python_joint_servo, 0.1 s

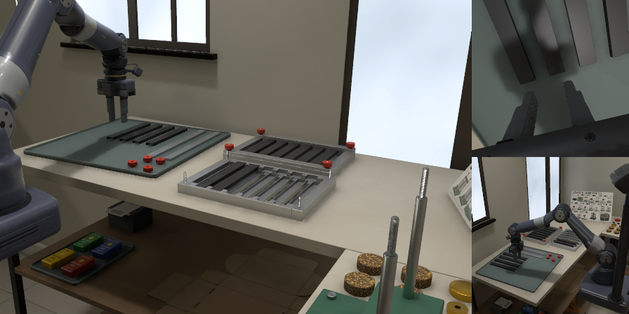R joints -15 54 56 0 71 11, 621 153 82, -1 -1 -100, 7 -100 1, 35. Torso joints 511. Base. Camera -505 -889 445, 83 46 -31, 49 -87 1
arm.servo_j([-0.268, 0.938, 0.970, -0.006, 1.245, 0.200])
arm.gripper.move(0.035)
torso.move(0.511)
base.move(0.000, 0.000, 0.000)

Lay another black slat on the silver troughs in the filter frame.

arm.servo_j([-0.312, 1.006, 0.863, -0.002, 1.280, 0.242])
